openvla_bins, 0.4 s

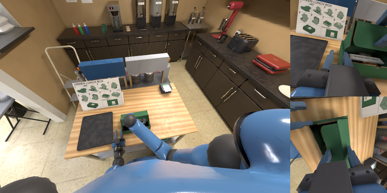R -108 186 779, -8 21 97, -17 -97 19, 52. L -214 286 791, -18 -68 71, 98 -14 11, 32. Base. Camera 897, 0 -61 -79

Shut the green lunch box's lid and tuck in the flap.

129 142 136 134 127 130 140 128 128 128 128 128 128 88 128 128 128
